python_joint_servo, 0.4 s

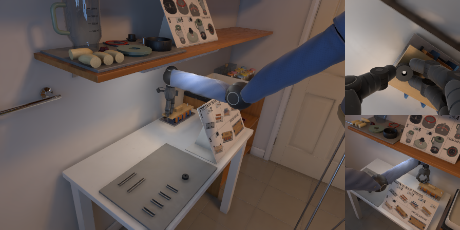R joints 38 17 22 50 47 -89 6, 835 -704 82, 2 -1 -100, 16 -99 1, 19, tips 0 -21 176, 15 20 178, -15 20 178. Torso joints 931. Base. Camera 443 531 732, 25 -85 -46, -95 -31 6
arm.servo_j([0.657, 0.296, 0.388, 0.873, 0.819, -1.551, 0.104])
arm.gripper.move(0.019)
arm.move_thumb(0.000, -0.021, 0.176)
arm.move_index(0.015, 0.020, 0.178)
arm.move_middle(-0.015, 0.020, 0.178)
torso.move(0.931)
base.move(0.000, 0.000, 0.000)

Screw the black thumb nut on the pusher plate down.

arm.servo_j([0.743, 0.280, 0.441, 0.758, 1.087, -1.449, 0.450])
arm.gripper.move(0.004)
arm.move_thumb(0.000, -0.009, 0.172)
arm.move_index(0.015, 0.012, 0.175)
arm.move_middle(-0.015, 0.012, 0.175)
base.move(0.000, 0.000, -0.001)
